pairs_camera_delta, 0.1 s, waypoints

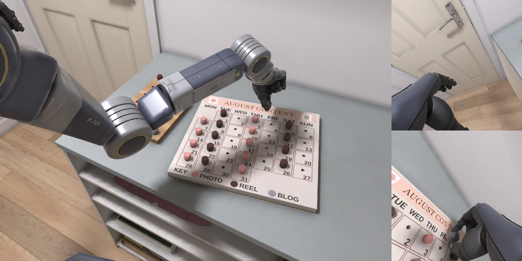R 203 -78 793, 30 75 59, 37 -66 65, 6, tips 15 31 124, 17 59 125, 6 45 63, -10 43 56, -22 41 51. L -529 -260 778, 3 71 70, -23 69 -69, 96, tips 15 12 123, 21 -106 124, 4 -106 125, -13 -107 122, -28 -104 102. Base. Camera 1353, -3 -71 -70

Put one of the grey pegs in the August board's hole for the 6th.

R: position x=+80 y=+32 z=-26 rotation rx=+0.2 ry=+1.7 rz=+1.1 grip=-6 thumb thumb_x=+2 thumb_y=+17 thumb_z=-5 index index_x=+2 index_y=-16 index_z=-6 middle middle_x=+0 middle_y=+0 middle_z=+0 ring ring_x=+0 ring_y=+0 ring_z=+0 little little_x=+0 little_y=+0 little_z=+0 | L: position x=+0 y=+0 z=+0 | base forward=+0 left=+0 turn_left=+0.0
